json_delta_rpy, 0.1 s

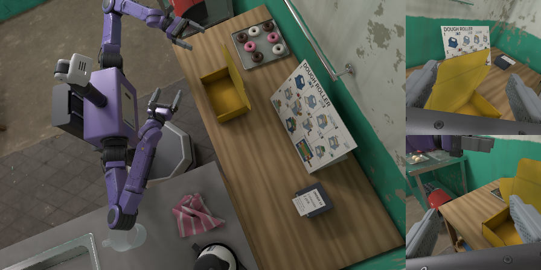R 370 -41 331, 40 89 -20, 91 -39 12, 94. L 521 174 359, 77 -62 -14, -61 -79 12, 94. Base. Camera 633 -633 1410, -13 33 -94, 97 -14 -18

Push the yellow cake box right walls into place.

{"right": {"position": {"x": 0.0, "y": 0.0, "z": -0.1}}, "left": {"position": {"x": 0.0, "y": 0.0, "z": -0.1}}}
